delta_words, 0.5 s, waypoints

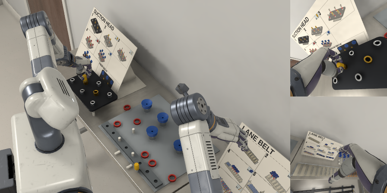R 180 926 736, 0 100 0, 96 0 28, 96, tips 15 -12 123, 21 106 124, 4 106 125, -13 107 122, -28 104 102. L -331 1341 1507, -3 100 3, -64 1 -77, 11, tips 16 -34 124, 24 -59 125, 6 -61 125, -10 -43 56, -22 -42 51. Base. Camera 1445, -2 70 71, 100 3 0

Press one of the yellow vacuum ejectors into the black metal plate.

R right 0t500500500 L down 9 tipaway 0 close 11t502482494i498509497m500509496r500500500l500500500 B500500500
